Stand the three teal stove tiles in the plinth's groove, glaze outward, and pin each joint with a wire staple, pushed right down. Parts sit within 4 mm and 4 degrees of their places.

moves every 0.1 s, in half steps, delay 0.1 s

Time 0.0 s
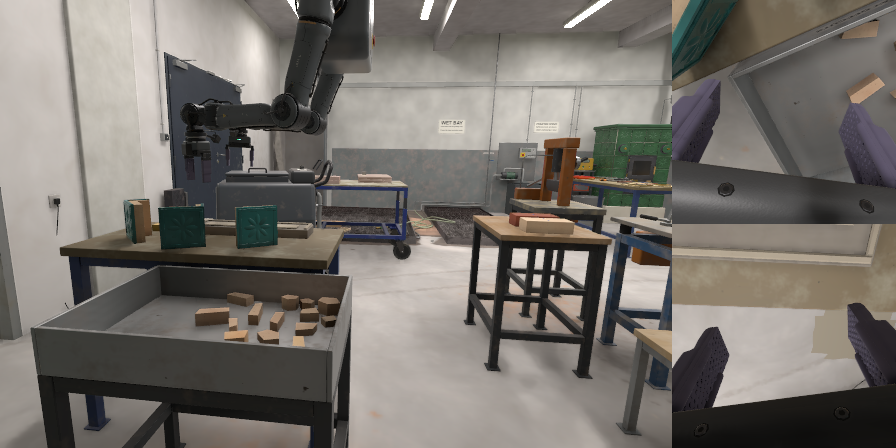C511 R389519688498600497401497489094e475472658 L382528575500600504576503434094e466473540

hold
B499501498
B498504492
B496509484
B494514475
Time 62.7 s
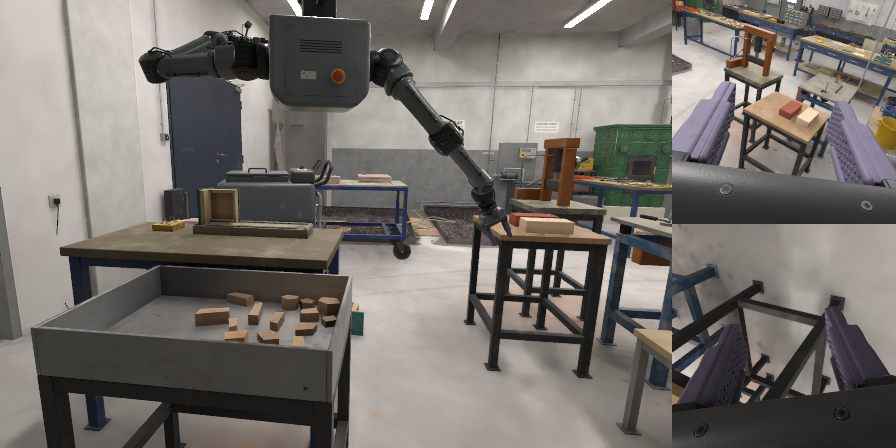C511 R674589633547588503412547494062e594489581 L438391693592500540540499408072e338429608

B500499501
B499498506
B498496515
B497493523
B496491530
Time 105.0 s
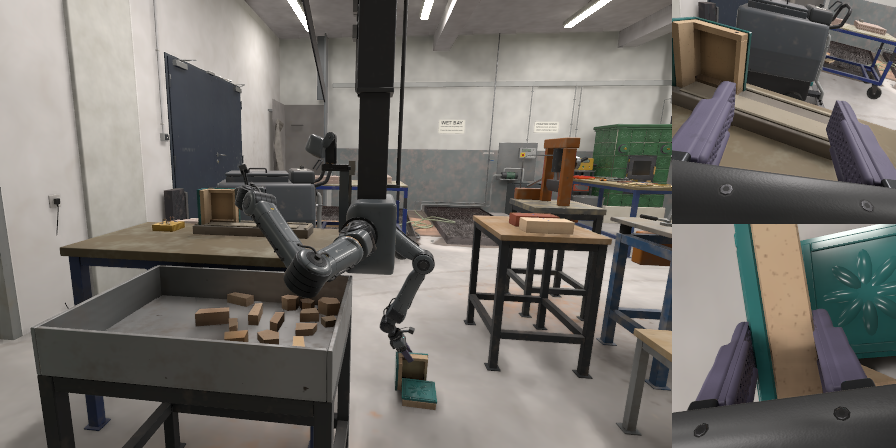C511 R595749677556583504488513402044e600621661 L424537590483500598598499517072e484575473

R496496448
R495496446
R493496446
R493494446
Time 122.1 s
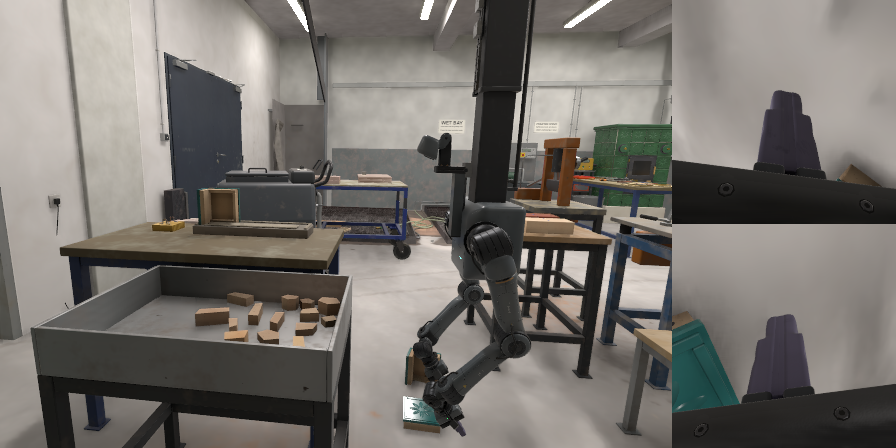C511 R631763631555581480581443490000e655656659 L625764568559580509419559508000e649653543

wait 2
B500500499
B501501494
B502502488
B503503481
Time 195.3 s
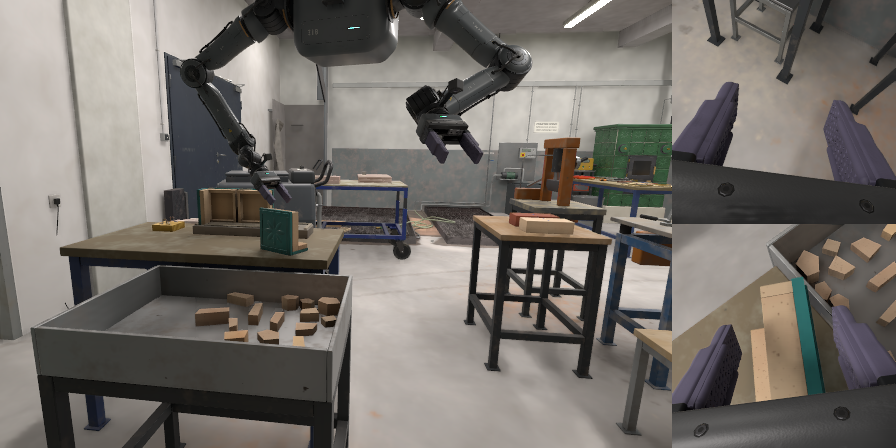C511 R451546588560567456441500419072e374433608 L564504444521557421403500474068e619443527

hold
hold
R500520500
R500540500
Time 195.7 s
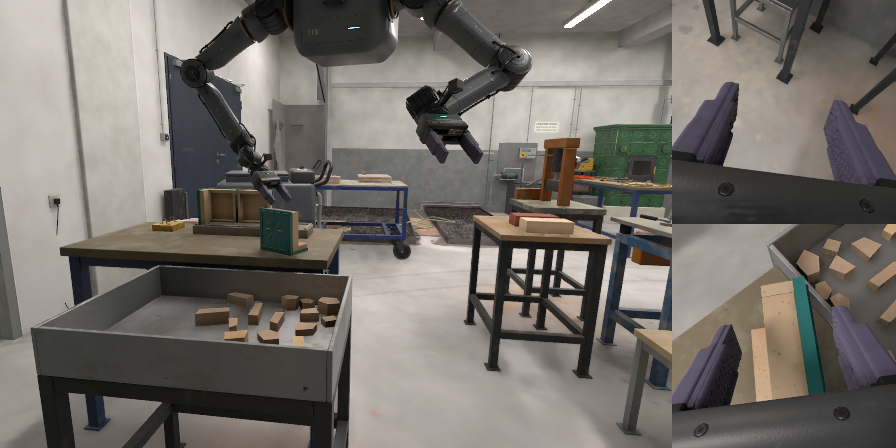C511 R451547588560567456441500419072e374433609 L564504444521557421403500474068e619443527

R500544498
R498538498
R498522500
hold
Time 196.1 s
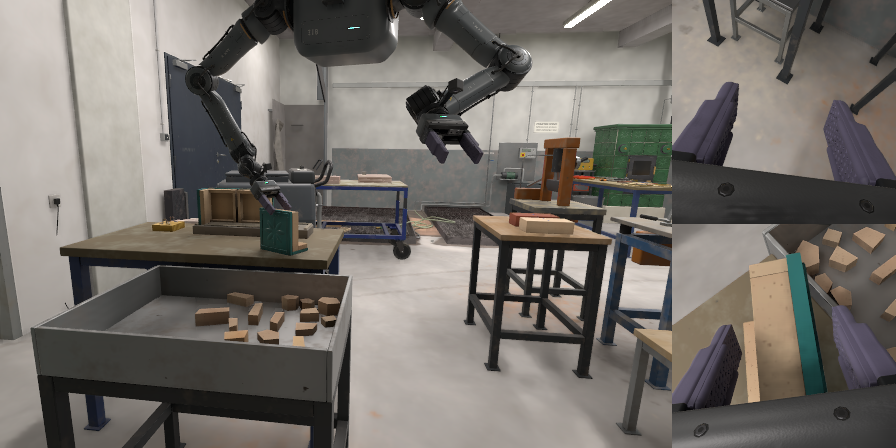C511 R451555588560567456441500419072e378440607 L564504444521557421403500474068e619443527

hold
R500500500500500500460
R500502500500500500460
R500500500500500500460
hold
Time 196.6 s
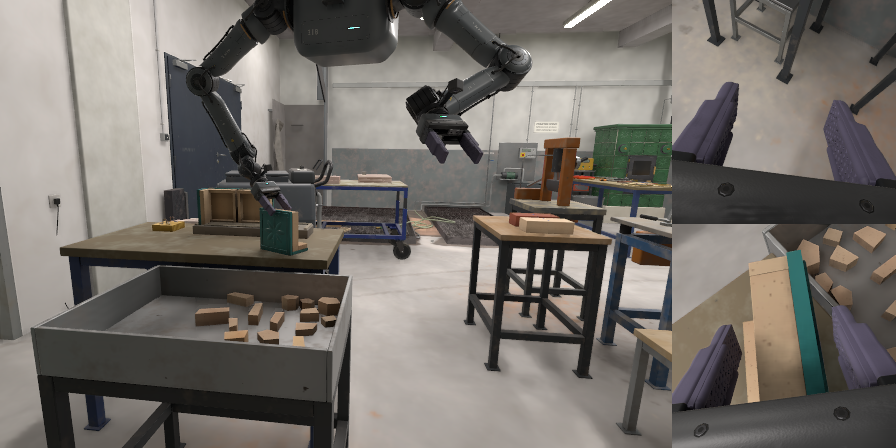C511 R451556588560567456441500419072e379441607 L564504444521557421403500474068e619443527

hold
R500500500500500500460
R500502502500500500460
R500500502500500500490
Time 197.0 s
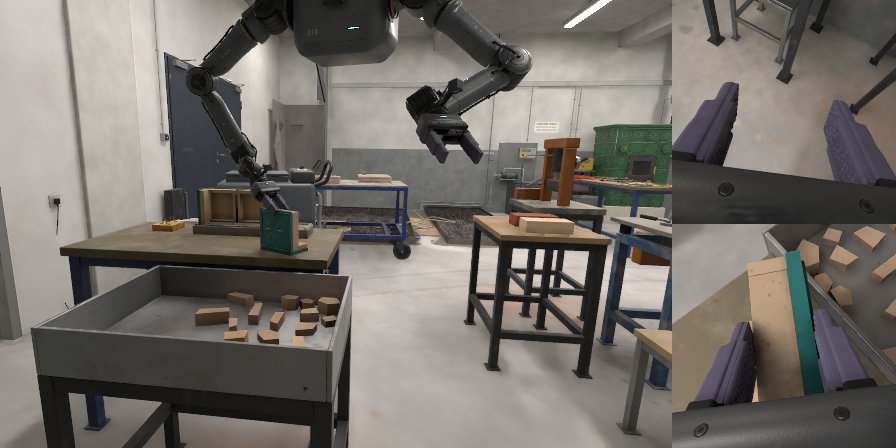C511 R451556588560567456441500419046e379440607 L564504444521557421403500474068e619443527

R500500502500500500490
R500490502500500500490
R498482502
R489478508
R479480516
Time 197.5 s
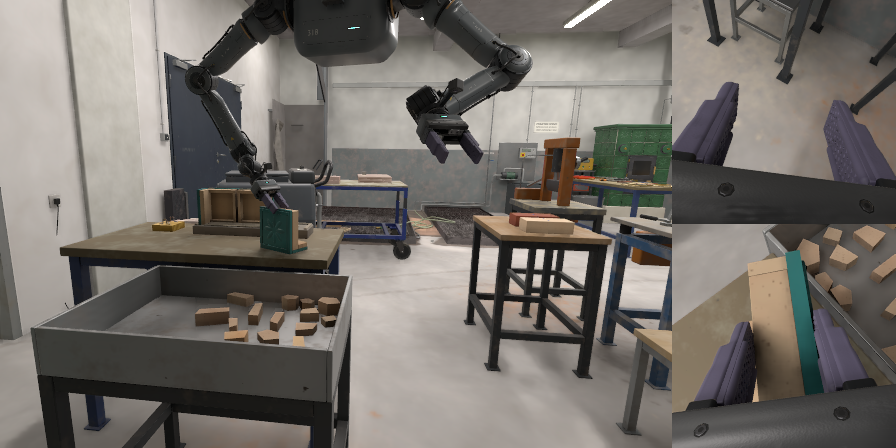C511 R451554589560567456441500419046e378439608 L564504444521557421403500474068e619443527

R465482529
R455488538
R449496541
R449498541
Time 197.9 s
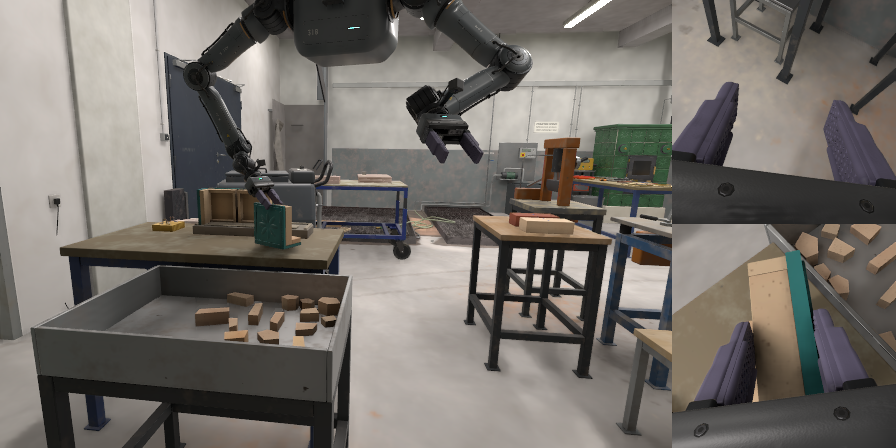C511 R443552595560567456441500419046e375435611 L564504444521557421403500474068e619443527

R451498540
R449496541
R449496541
R449496541
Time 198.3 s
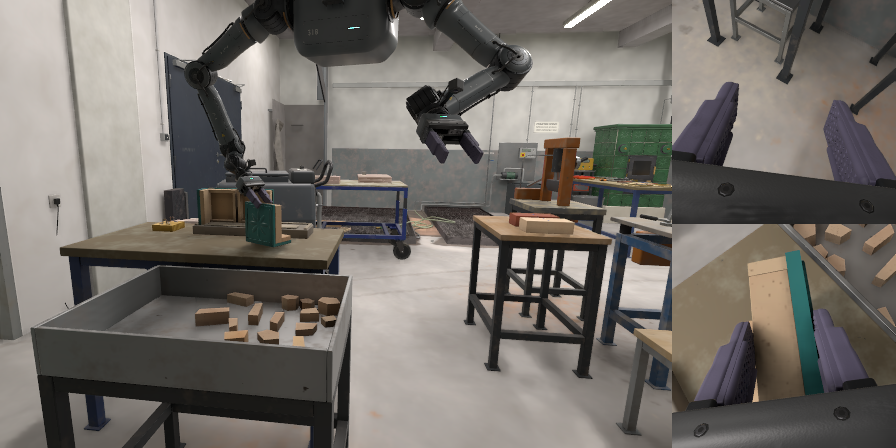C511 R432552604560567456441500419046e375433615 L564504444521557421403500474068e619443527

R449498541
R451498540
R458496535
R467496527
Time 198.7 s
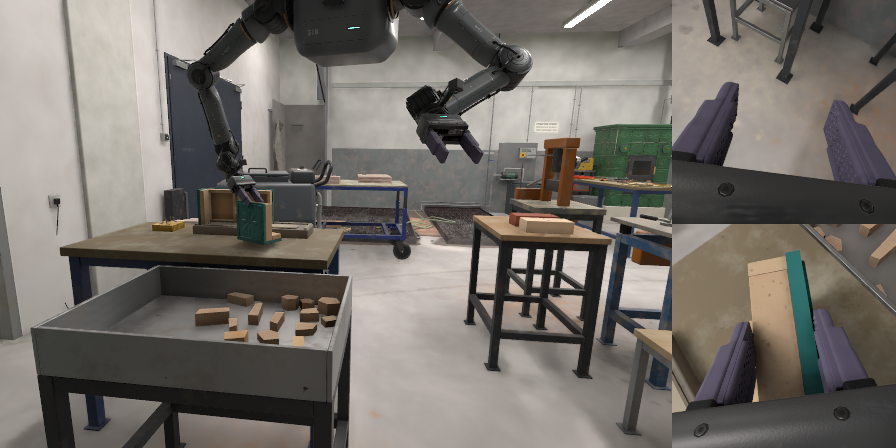C511 R422552613560567456441500419046e376432619 L564504444521557421403500474068e619443527

R482498514
R495496503
hold
hold
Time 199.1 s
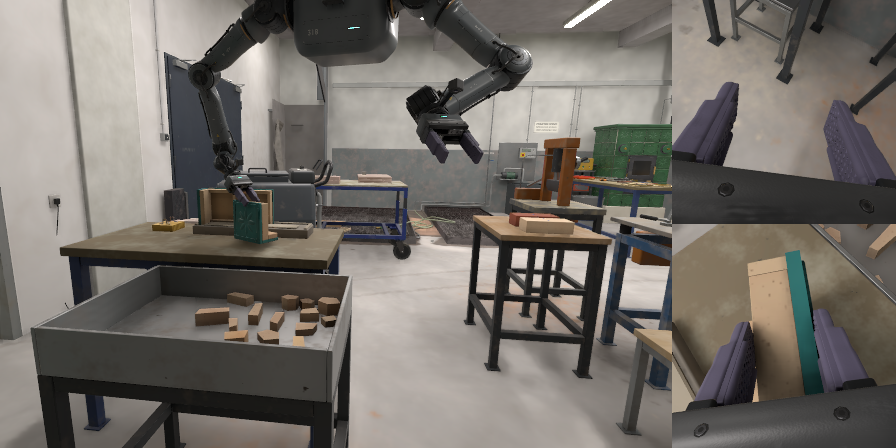C511 R419552615560567456441500419046e376432620 L564504444521557421403500474068e619443527

R496496503
hold
R498500500
R498506500
